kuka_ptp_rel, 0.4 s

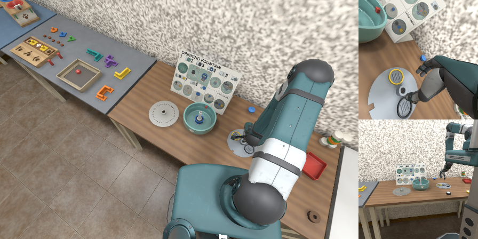R joints 21 67 124 -49 -13, 443 -139 107, -3 -13 -99, 98 -18 0, 63, tips 15 8 124, 21 86 126, 4 85 125. Torso joints 910. Base. Camera 3 182 1022, 46 7 -88, 15 -99 0

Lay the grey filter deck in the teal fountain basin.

PTP_REL {A1 1.43, A2 4.84, A3 -3.97, A4 -0.73, A5 -0.36}
